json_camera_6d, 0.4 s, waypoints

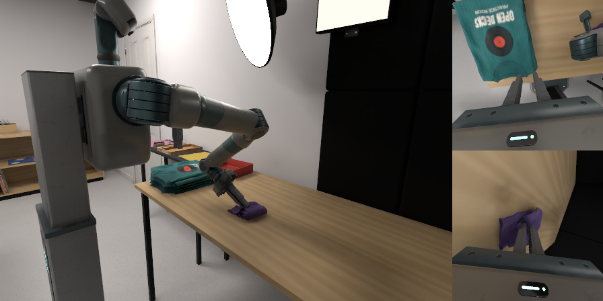R 85 241 1103, 65 67 -36, 46 -72 -52, 7. L -241 -23 1281, 0 97 23, 65 18 -74, 30. Base. Camera 512, 0 -97 -22
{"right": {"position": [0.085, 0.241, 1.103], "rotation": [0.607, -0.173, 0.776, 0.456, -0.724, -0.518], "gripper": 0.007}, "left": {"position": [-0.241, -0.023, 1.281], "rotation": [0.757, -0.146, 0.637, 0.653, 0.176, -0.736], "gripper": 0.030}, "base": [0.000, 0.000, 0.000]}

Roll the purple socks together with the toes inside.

{"right": {"position": [0.079, 0.236, 1.106], "rotation": [0.607, -0.173, 0.776, 0.458, -0.722, -0.519], "gripper": 0.024}, "left": {"position": [-0.241, -0.023, 1.281], "rotation": [0.757, -0.146, 0.637, 0.653, 0.177, -0.736], "gripper": 0.030}, "base": [0.000, 0.000, 0.000]}
